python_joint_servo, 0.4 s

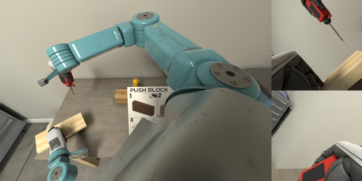R joints 96 41 -98 107 37 -73 86, 581 -182 280, 25 -3 -97, 96 -14 25, 34, tips -1 21 122, 21 67 125, 7 73 125. L joints 19 12 -56 90 -60 -39 82, 508 -14 92, 68 -19 -71, -68 19 -71, 0, tips 21 -44 80, 17 -51 125, 6 -43 74. Torso joints 376. Base. Head -55 49. Camera 90 -64 629, 37 -54 -76, -82 -57 0
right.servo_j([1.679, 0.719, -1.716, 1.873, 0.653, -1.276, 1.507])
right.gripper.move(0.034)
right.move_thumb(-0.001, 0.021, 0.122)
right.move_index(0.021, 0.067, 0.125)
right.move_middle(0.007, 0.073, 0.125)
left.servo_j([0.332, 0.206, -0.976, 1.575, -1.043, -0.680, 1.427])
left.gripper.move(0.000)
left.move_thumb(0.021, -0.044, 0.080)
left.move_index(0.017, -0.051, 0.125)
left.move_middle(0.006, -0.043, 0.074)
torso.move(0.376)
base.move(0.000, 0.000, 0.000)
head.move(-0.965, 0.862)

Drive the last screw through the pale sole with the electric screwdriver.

right.servo_j([1.722, 0.458, -1.678, 1.753, 0.737, -1.333, 1.464])
right.gripper.move(0.019)
right.move_thumb(0.006, 0.045, 0.116)
right.move_index(0.020, 0.055, 0.121)
right.move_middle(0.006, 0.065, 0.122)
left.servo_j([0.332, 0.206, -0.977, 1.563, -1.040, -0.677, 1.428])
left.move_thumb(0.021, -0.044, 0.081)
left.move_index(0.017, -0.049, 0.124)
torso.move(0.375)
